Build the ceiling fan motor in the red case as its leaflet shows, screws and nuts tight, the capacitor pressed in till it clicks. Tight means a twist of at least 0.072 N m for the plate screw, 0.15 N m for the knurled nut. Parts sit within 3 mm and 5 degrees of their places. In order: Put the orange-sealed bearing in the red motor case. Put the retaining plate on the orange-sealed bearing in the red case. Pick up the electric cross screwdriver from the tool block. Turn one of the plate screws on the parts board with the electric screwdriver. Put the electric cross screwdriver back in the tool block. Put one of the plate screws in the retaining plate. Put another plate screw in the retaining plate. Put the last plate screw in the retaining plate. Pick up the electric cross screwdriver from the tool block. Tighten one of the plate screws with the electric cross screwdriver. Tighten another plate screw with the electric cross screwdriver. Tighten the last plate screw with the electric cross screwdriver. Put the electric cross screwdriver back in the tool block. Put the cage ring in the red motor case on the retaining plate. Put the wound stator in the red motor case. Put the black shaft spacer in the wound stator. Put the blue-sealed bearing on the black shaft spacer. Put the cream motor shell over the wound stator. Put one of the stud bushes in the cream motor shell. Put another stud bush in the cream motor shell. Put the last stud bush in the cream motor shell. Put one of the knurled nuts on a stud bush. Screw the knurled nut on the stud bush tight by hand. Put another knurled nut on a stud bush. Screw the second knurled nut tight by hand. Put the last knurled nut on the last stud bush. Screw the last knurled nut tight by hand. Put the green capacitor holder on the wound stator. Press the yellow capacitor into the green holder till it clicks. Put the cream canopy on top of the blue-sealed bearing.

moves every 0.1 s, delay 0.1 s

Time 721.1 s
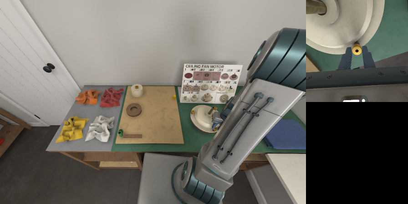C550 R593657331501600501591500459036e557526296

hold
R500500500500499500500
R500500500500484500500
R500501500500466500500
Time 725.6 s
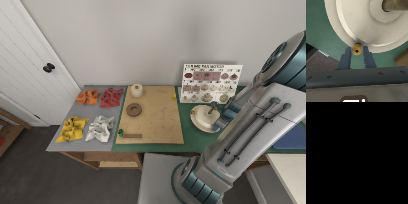C550 R592657331499600501572500570025e562526292

hold
R500500500500500500474
hold
hold
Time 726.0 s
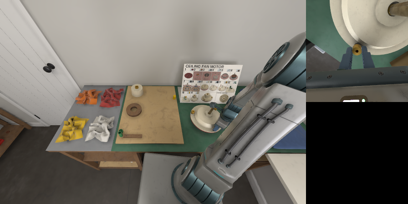C550 R592657331499600501568500573020e563526292

hold
R500500500500502500500
R500500500500515500500
R500500499500533500500
R500500499500543500500
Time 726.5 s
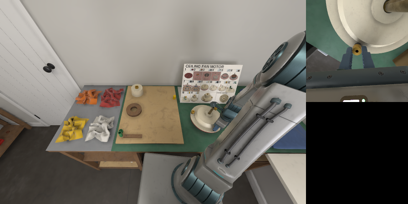C550 R592657331499600501578500562020e562526292

R500500499500545500500
R500500499500545500500
R500500499500545500500
R500500499500545500500
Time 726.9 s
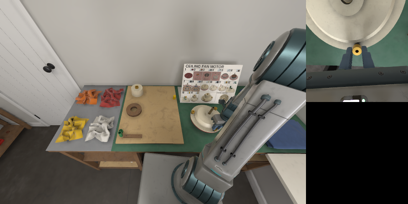C550 R592657332500600502600500501020e559526294

R500500499500544500514
R500500499500531500505
hold
hold
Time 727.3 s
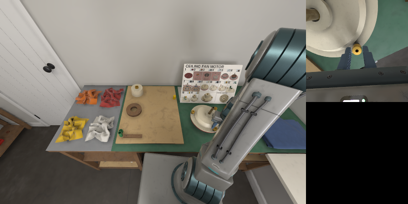C550 R593657331501600502587500451025e557526297

hold
R500500500500485500500
R500500500500467500500
R500500500500457500500
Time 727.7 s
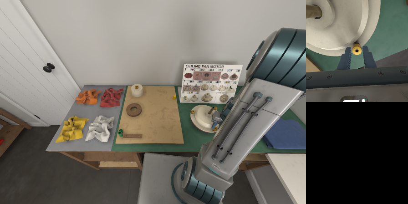C550 R593657331501600502593500464025e557526297

R500500501500455500500
R500500500500455500500
R500499500500455500500
R500499499500455500500
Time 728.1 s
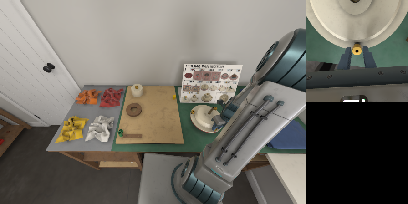C550 R592657331500600502596500529025e560526294

R500499500500457500500
R500500500500470500500
hold
hold
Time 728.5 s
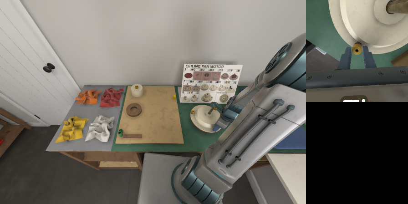C550 R592657331499600501569500572025e563526291

R500500500500500500474
hold
hold
hold
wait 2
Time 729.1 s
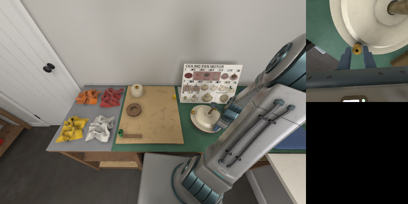C550 R592657331499600501569500573022e563526291

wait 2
R500500500500501500500
R499500500500515500500
R499500500500533500500
R500500500500542500500
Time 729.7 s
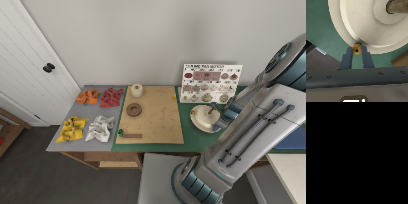C550 R592657331499600502575500567020e563526292

R500500500500544500500
R500500500500545500500
R500500500500545500500
R500500500500545500500e489501509
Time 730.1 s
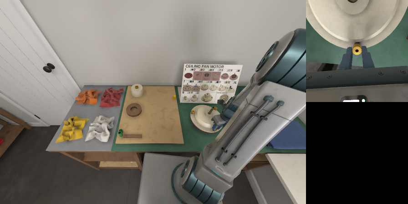C550 R592657331500600502600500509020e560526294

R500501500500543500500
R500501500500529500500
R500501500500512500500
hold
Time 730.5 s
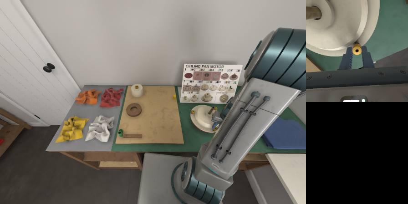C550 R593657332501600502588500453020e556526297

hold
R500501500500499500514
R500501500500499500506
hold
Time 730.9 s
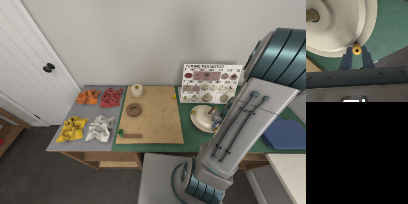C550 R593657332501600502587500451022e556526297

hold
R500499500500499500500
R500499500500485500500
R500500500500468500500
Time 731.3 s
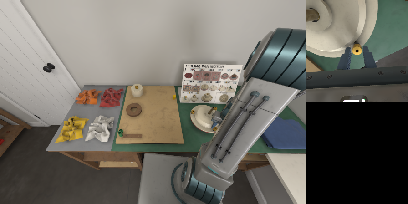C550 R593657332501600502588500452026e556526297

R500500500500458500500
R500500500500456500500
R500500500500456499500
R500500500500456500500
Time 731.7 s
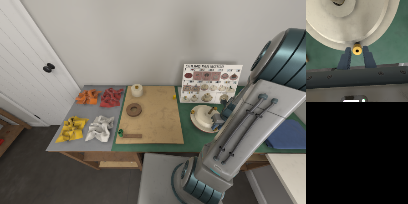C550 R592657331500600502600500504026e559526295

R500500500500456500500
R500500500500457500500
R500500500500470500500
hold
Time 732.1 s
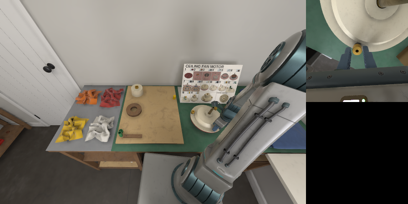C550 R592657331499600502577500564026e562526292

R500500500500498500500
R500500500500500500474
hold
hold
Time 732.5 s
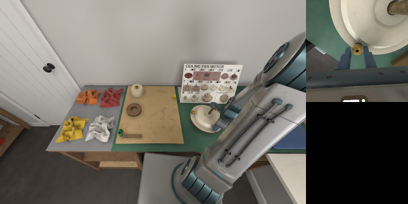C550 R592657331499600502569500572021e563526292

hold
R500500500500501500500
R500500500500515500500
R500500500500532500500
R500500499500542500500
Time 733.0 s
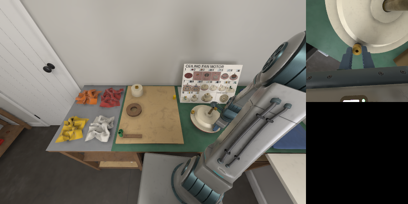C550 R592657331499600502580500561020e562526292

R500500499500544500500
R500500499500544500500
R500500499500544500500
R500500500500544500500
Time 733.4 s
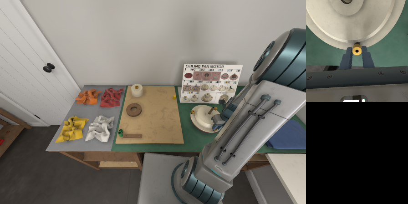C550 R592657331500600502600500501020e559526294

R500500500499542500514
R500500500499529500505
R500500500500511500500
R500500500500488500500
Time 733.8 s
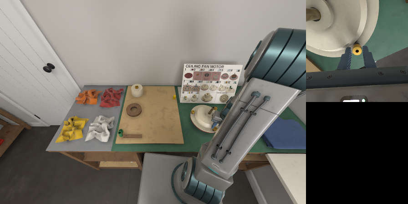C550 R593657332501600501588499452025e557526297

R500500500500468500500
R501499501500458500500
R501499500500456500500
R500500500500456500500
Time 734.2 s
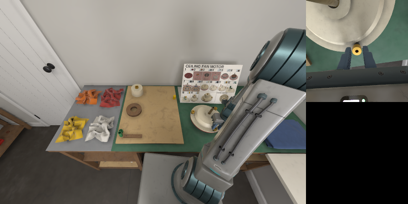C550 R593657332501600502600499497025e558526296

R499500500500457500500
R500500500500457500500
R500500500500458500500
R500500500500471500500
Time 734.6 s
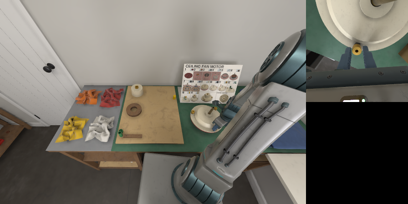C550 R592657331500600502582499557025e562526293

R500500500500488500500
hold
R500500500500500500474
hold
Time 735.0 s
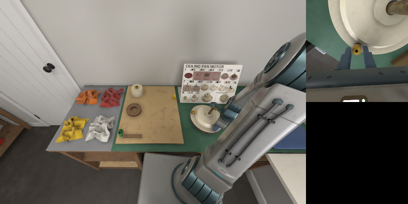C550 R592657331499600501570500571023e563526292

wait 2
R500500500500501500500
R500500500500515500500
R500500500500532500500
R500500500500541500500
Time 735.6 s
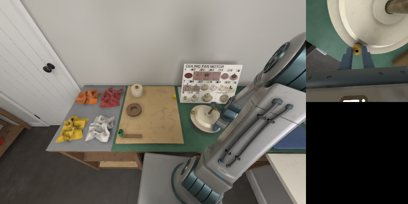C550 R592657331499600501576500565020e562526292

R500500500500543500500
R500500500500543500500
R500500500500543500500
R499500500500543500500
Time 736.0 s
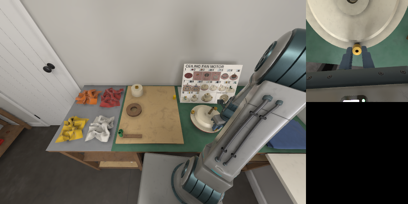C550 R592657332500600502600499509020e560526295

R499500500500542500500
R499500500500529500500
R499500500500512500500
hold
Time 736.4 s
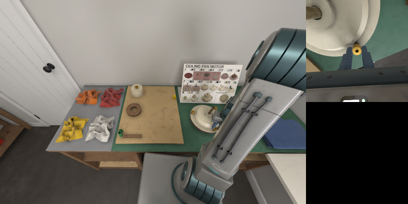C550 R593657332501600501589499455020e557526297

hold
R499500500500500500514
R499500500500500500506
hold
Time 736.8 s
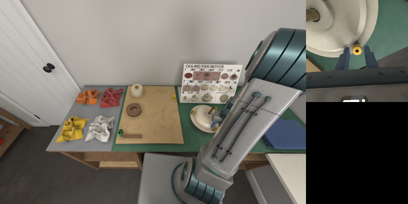C550 R593657332501600501588499452034e557526297

hold
R501500500500493500500
R501500500500477500500
R501500500500463500500
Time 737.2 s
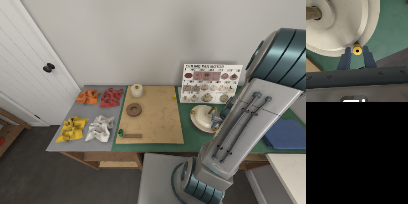C550 R593657332501600501592499460026e557526297

R500500500500457500500
R500500500500457500500
R500500500500457500500
R500500500500457500500e505500496
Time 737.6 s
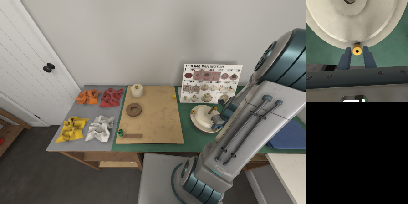C550 R592657331500600502598499520026e560526294

R500500500500457500500e505500496
R500500500500464500500e505500496
R500500500500480500500
R500500500
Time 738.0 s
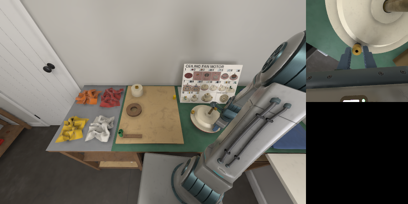C550 R592657331499600501572499569026e562526292

hold
R500500500500500500474
hold
hold
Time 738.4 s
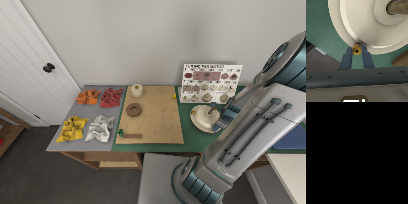C550 R592657331499600501571500571020e562526292

hold
R500500500500507500500
R500500500500523500500
R500500500500537500500
R500500500500542500500
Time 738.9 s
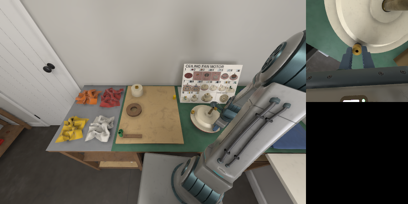C550 R592657331499600501580500560020e562526293

R500500500500543500500
R500500499500543500500
R500500499500543500500
R500500499500542500500
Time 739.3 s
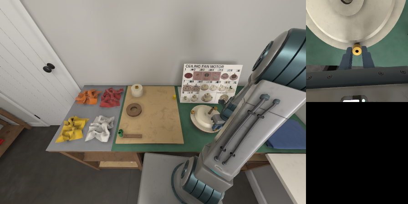C550 R592657332500600502600500501020e559526295

R500499500500536500514
R500499500500520500505
hold
hold
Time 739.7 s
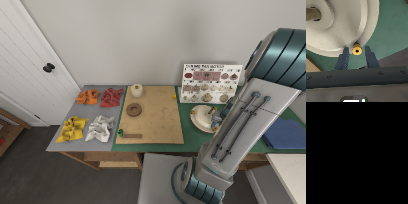C550 R593657332501600501589500454029e556526297

R500500500500493500500
R500500500500477500500
R501500500500464500500
R501500500500458500500
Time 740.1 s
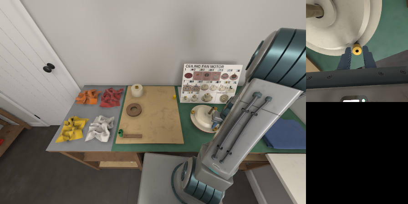C550 R593657332501600501594500467025e557526296

R500500500500457500500
R500500500500458500500
R500500500500458500500
R500500500500458500500
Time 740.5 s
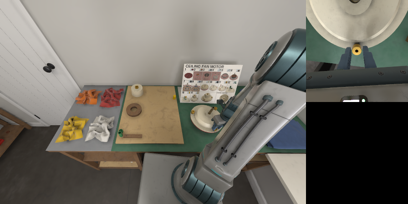C550 R592657331500600502596500528025e561526294

R500500500500464500500
R500500500500480500500
hold
hold
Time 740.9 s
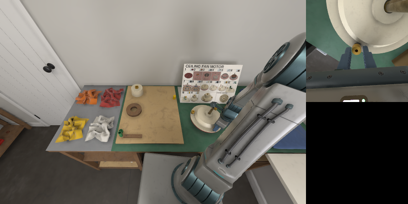C550 R592657331499600501572500570025e563526292

R500500500500501500474
hold
hold
hold
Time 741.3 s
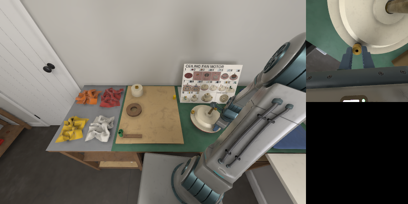C550 R592657331499600501572500570020e563526292

R500500500501508500500
R500499500500530500500
R500499500500548500500
R500500500500555500500
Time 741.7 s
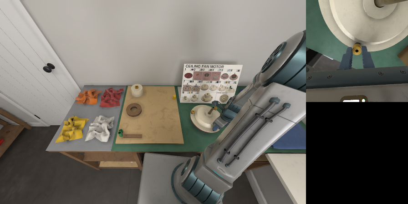C550 R592657331499600502589500547020e562526292

R500500500500556500500
R500500500500556500500
R500500500500548500500
R500500500500526500500
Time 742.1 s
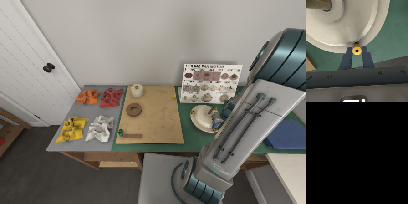C550 R593657332501600502595500468020e558526296

R500500500500508500500
hold
hold
R500500500500500500514
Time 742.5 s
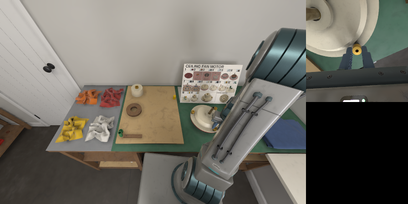C550 R593657332501600502589500454020e557526297

R500500500500500500506
hold
hold
R500500500500491500500
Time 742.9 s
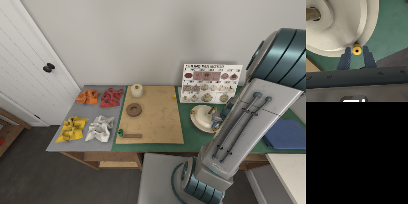C550 R593657332501600502589500454026e557526297

R500500500500470500500
R500500500500452500500
R500500500500445500500
R500500500500445500500
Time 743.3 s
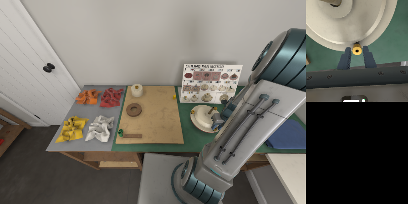C550 R592657332500600502600500502026e559526295

R500500500500445500500
R500500500500453500500
R500500500500473500500
hold
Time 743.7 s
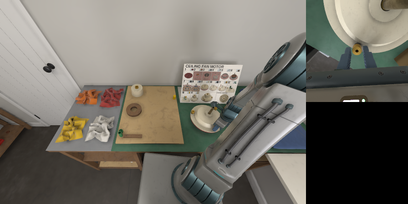C550 R592657331499600501574500567026e563526292

hold
R500500500500501500474
hold
hold
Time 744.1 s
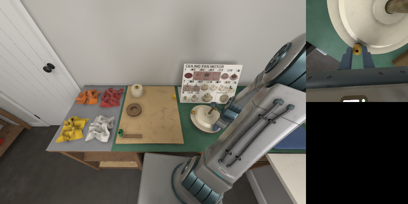C550 R592657331499600501572500569021e563526292

hold
R500500500500508500500
R500500499500529500500e492500506
R500500499500547500500
R500500499500555500500
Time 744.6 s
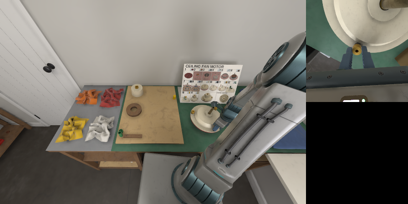C550 R592657331499600502584500555020e562526293

R500500499500556500500
R500500499500555500500
R500500500500547500514
R500500500500526500505
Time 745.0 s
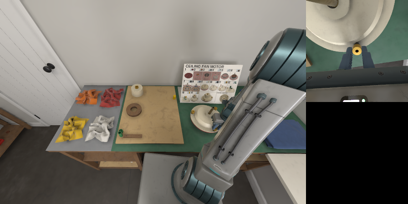C550 R593657332501600502597500477020e558526296

R500500500500508500500
hold
R500499500500491500500
R500500500500470500500
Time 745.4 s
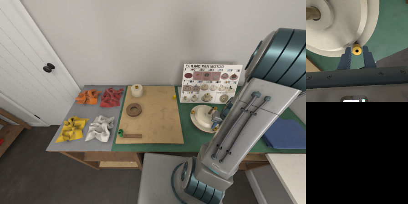C550 R593658332501600502589500455025e557526297

R500500500500453500500
R500500500500446500500
R500499500500445500500
R500500499500445500500
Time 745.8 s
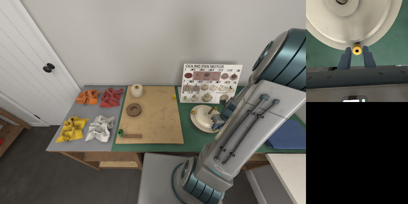C550 R592658331500600502599500512025e560526295

R500500500500454500500
R500500500500474500500
hold
hold
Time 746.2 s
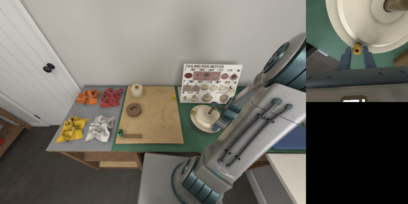C550 R592657331499600502573500568025e563526292

R500500500500501500475
hold
R500500500500500500500
hold
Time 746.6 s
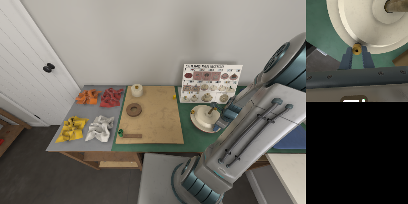C550 R592657331499600502573500568020e563526292

R500500500500508500500
R499500500500529500500
R499500500500547500500
R499500500500554500500
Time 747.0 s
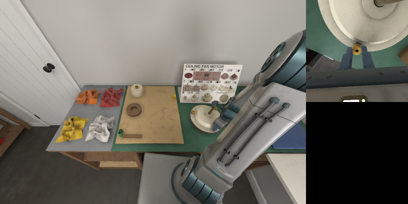C550 R592657331499600502589500546020e562526293

R499500500500555500500
R499500500500554500500
R499500500500546500500
R499500500500526500500
